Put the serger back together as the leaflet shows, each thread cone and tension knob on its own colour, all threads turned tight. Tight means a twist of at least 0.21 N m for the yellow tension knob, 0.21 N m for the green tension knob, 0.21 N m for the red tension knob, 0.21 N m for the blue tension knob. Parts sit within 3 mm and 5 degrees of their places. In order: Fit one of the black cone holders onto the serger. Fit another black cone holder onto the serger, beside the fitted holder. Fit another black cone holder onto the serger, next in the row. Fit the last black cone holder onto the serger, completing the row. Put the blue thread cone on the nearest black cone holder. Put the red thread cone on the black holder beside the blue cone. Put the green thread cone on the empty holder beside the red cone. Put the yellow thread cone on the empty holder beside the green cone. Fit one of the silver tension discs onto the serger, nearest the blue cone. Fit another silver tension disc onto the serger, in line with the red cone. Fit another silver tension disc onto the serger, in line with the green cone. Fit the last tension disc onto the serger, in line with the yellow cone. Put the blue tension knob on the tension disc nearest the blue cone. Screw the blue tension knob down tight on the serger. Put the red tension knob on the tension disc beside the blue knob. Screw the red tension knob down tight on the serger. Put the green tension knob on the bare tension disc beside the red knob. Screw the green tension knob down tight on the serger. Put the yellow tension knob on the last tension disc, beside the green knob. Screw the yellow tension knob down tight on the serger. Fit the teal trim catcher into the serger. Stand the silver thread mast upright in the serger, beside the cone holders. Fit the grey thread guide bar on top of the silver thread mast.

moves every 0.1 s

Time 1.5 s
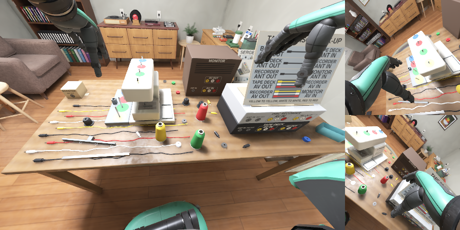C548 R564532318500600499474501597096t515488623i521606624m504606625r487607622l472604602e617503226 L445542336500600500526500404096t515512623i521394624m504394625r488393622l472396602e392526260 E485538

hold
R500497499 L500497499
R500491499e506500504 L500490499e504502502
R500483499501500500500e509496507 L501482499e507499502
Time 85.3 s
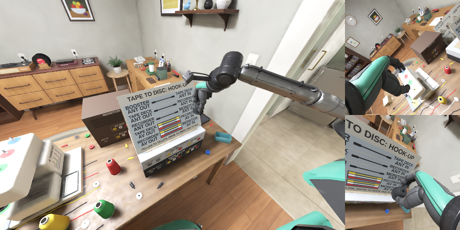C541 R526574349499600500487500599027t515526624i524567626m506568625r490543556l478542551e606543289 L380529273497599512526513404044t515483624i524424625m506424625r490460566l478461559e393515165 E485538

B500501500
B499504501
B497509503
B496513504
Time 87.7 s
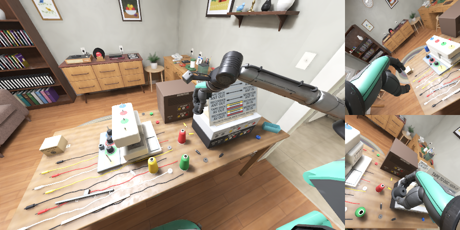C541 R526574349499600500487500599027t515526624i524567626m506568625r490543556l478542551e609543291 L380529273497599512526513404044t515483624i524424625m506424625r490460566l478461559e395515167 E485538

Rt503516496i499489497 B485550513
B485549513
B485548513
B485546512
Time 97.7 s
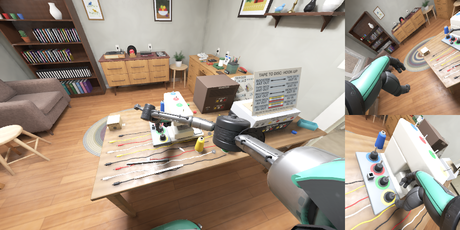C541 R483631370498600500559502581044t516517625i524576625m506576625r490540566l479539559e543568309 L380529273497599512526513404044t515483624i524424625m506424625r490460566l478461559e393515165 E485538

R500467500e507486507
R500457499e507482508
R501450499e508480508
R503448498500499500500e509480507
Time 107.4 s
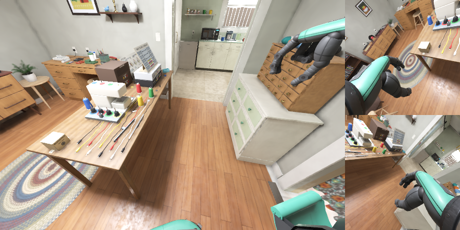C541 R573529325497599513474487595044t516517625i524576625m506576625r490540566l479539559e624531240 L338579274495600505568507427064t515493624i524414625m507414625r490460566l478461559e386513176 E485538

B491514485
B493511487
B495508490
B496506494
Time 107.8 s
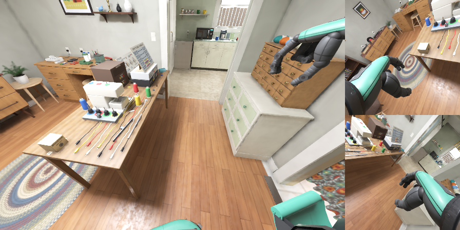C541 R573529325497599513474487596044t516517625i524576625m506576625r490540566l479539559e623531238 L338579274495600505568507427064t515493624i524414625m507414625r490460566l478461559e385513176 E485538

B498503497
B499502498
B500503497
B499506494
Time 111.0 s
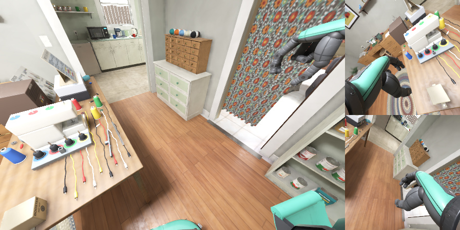C541 R573529325496599513474487596044t516517625i524576625m506576625r490540566l479539559e626531242 L338579274495600505568506427064t515493624i524414625m507414625r490460566l478461559e389513175 E485538

B495553451
B495551453
B495549454
B495548456
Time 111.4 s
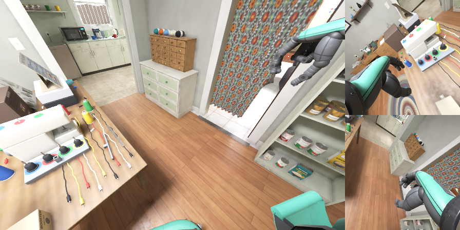C541 R573529325497599513474487596044t516517625i524576625m506576625r490540566l479539559e625531242 L338579274495600505568507427064t515493624i524414625m507414625r490460566l478461559e389513175 E485538

B495546457
B496544459
B496541461
B496539464
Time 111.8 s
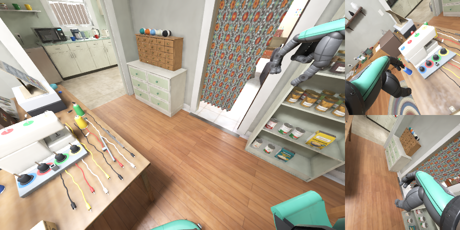C541 R573529325497599513474487596044t516517625i524576625m506576625r490540566l479539559e625531241 L338579274495600505568506427064t515493624i524414625m507414625r490460566l478461559e388513175 E485538

B496536466
B496534469
B496531471
B497528474
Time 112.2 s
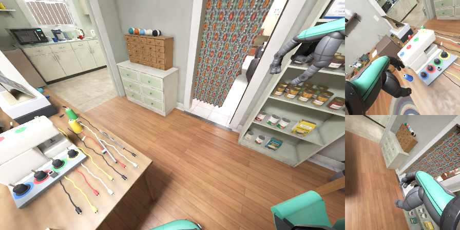C541 R573529325497599513474487596044t516517625i524576625m506576625r490540566l479539559e625531240 L338579274495600505568506427064t515493624i524414625m507414625r490460566l478461559e387513175 E485538

B497525477
B497522480
B498519483
B498515486
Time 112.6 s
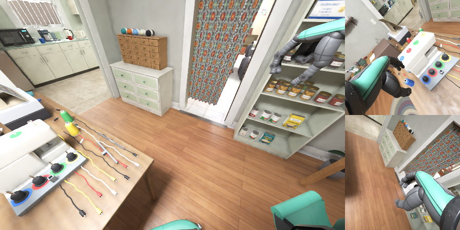C541 R573529325497599513474487596044t516517625i524576625m506576625r490540566l479539559e623531238 L338579274495600505568506427064t515493624i524414625m507414625r490460566l478461559e386513176 E485538

B498512489
B499508492
B500505495
hold
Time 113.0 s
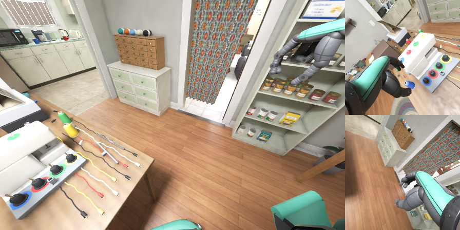C541 R573529325497599513474487596044t516517625i524576625m506576625r490540566l479539559e623531238 L338579274495600505568506427064t515493624i524414625m507414625r490460566l478461559e386513176 E485538

hold
hold
hold
hold
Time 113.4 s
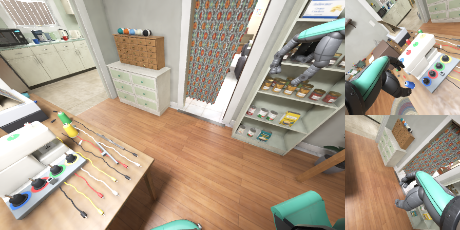C541 R573529325496599513474487596044t516517625i524576625m506576625r490540566l479539559e623531238 L338579274495600505568507427064t515493624i524414625m507414625r490460566l478461559e385513176 E485538

L493506499500497500500
L486513498500494499500
L476523498499491499500
L467530497499487499500
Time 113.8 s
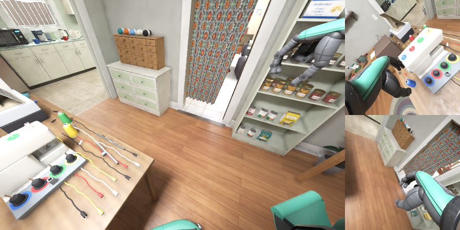C541 R573529325496599513474487596044t516517625i524576625m506576625r490540566l479539559e623531238 L331586273496600503575505434064t515493624i524414625m507414625r490460566l478461559e383515178 E485538

L460531495499484498500
L456527494499482498500
L455519494499482498500
L456513495499482499500
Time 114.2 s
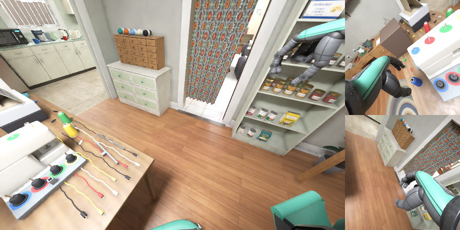C541 R573529325497599513474487596044t516517625i524576625m506576625r490540566l479539559e623531238 L315596271499600502588502452064t515493624i524414625m506414625r490460566l478461559e377523187 E485538

L462515495499484499500
L470523496499488499500
L481536498499492500500
L491547500
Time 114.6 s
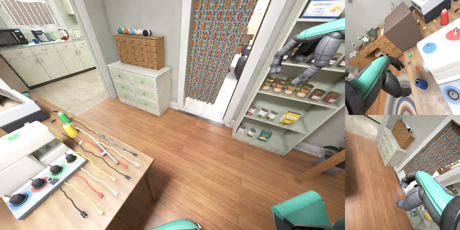C541 R573529325496599513474487596044t516517625i524576625m506576625r490540566l479539559e623531238 L302608269501600500595499469064t515493624i524414625m506414625r490460566l478461559e373532195 E485538

L497552500
L500550500
L501539500
L500526500
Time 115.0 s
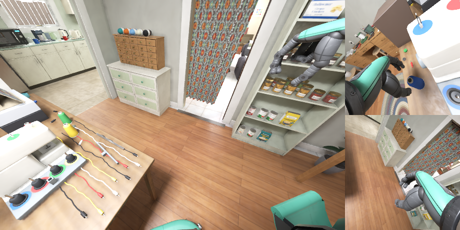C541 R573529325497599513474487596044t516517625i524576625m506576625r490540566l479539559e623531238 L302626269501600500595499469064t515493624i524414625m507414625r490460566l478461559e371539201 E485538

L500512500
hold
hold
hold
L499505499
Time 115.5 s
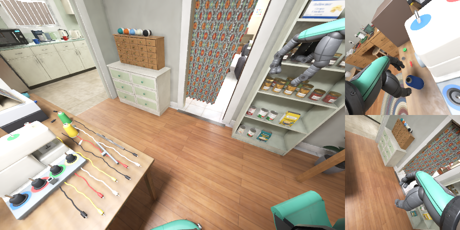C541 R573529325497599513474487596044t516517625i524576625m506576625r490540566l479539559e623531238 L302629269500600500595500469064t515493624i524414625m507414625r490460566l478461559e371541202 E485538

L499512499
L500520499
L500523499t500497500i500503500m500503500
L500523499t500495500i499502500m500502500
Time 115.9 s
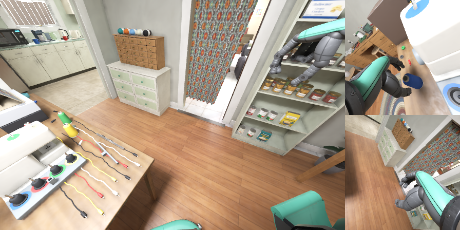C541 R573529325497599513474487596044t516517625i524576625m506576625r490540566l479539559e623531238 L302636268500600500595500469063t515492624i524414625m506414625r490460566l478461559e371545204 E485538

L500520500t500497500i500502500
L500514501t500495500i500502500m500502500
L500507500t500501500i500501500m500501500
L500503500t500501500
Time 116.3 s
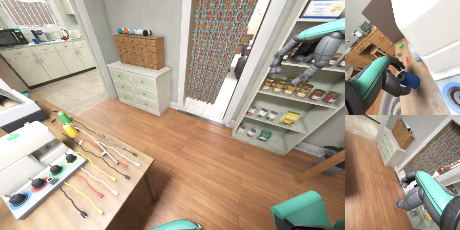C541 R573529325497599513474487596044t516517625i524576625m506576625r490540566l479539559e623531238 L302642269500600500595500469056t515488624i524417625m506417625r490460566l478461559e372549206 E485538

L500501500500499500500
hold
hold
Lt500497500i500503500m500503500
Lt500495500i500505500m500505500
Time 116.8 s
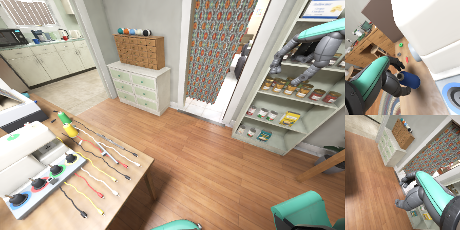C541 R573529325497599513474487596044t516517625i524576625m506576625r490540566l479539559e623531238 L302643269500600500595500470057t515489624i524418625m506417625r490460566l478461559e372549207 E485538

Li500505500
Lt500496500i500505500m500505500
Lt500496500i500505500m500505500
Lt500496500i500505500m500505500
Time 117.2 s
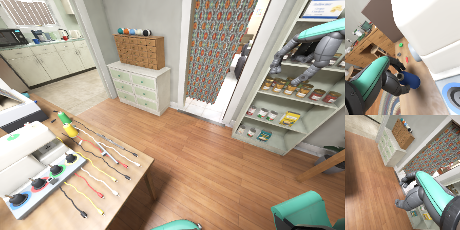C541 R573529325497599513474487596044t516517625i524576625m506576625r490540566l479539559e623531238 L302643269500600500595500470044t515484624i524424625m506424625r490460566l478461559e372549207 E485538

Lt500496500i500505500m500505500
Lt500496500i500505500m500505500
Lt500501500i500505500m500505500
Lt500499500i500501500m499500500
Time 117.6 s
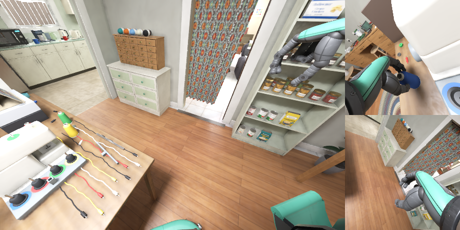C541 R573529325497599513474487596044t516517625i524576625m506576625r490540566l479539559e623531238 L302643269500600500595500470038t515482625i524429626m506429625r490460566l478461559e372549207 E485538

Lt501491498i500503499m500502499r500500499
Lt501481496i499506498m500505498r500500497l501500497
Lt502478495i499509498m500509497
Lt501480496i499510498r500500497
